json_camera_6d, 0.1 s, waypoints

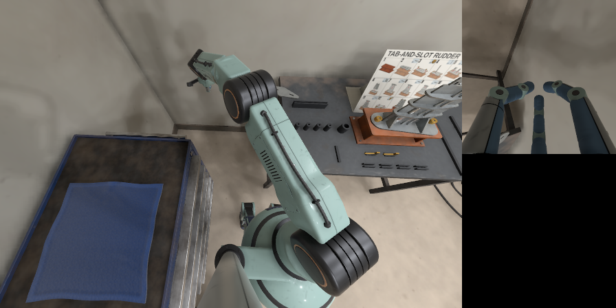R -115 -389 839, 1 -18 98, 8 -98 -18, 18, tips 0 -18 147, 14 9 147, -15 8 147. Base. Camera 1500, 0 -37 -93
{"arm": {"position": [-0.115, -0.389, 0.839], "rotation": [-0.997, -0.078, -0.003, 0.077, -0.981, -0.176], "gripper": 0.018, "thumb": [0.000, -0.018, 0.147], "index": [0.014, 0.009, 0.147], "middle": [-0.015, 0.008, 0.147]}, "base": [0.000, 0.000, 0.000]}

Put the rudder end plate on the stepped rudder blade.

{"arm": {"position": [-0.099, -0.388, 0.838], "rotation": [-0.995, -0.086, -0.056, 0.094, -0.982, -0.162], "gripper": 0.019, "thumb": [0.000, -0.018, 0.147], "index": [0.015, 0.009, 0.147], "middle": [-0.015, 0.009, 0.147]}, "base": [0.000, 0.001, 0.000]}
